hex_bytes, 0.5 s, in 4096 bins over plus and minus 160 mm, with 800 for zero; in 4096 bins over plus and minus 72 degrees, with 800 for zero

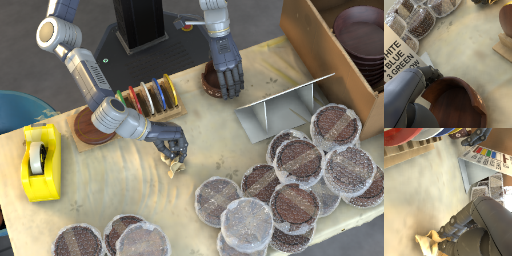R -66 1382 721, 32 83 -46, 83 0 56, 0, tips 14 43 124, 25 52 126, 7 53 128, -10 44 55, -22 42 51. L 52 1381 976, 0 100 0, -29 0 96, 96, tips 15 26 116, 21 -119 116, 4 -120 117, -12 -120 113, -28 -115 94. Camera 1408, -2 86 51, 100 2 0

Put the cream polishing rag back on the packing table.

7F580C7F3800800800FFF800800800800800800800800800800800800800800800800800800800800800000800800800800800800800800800800800800800800800
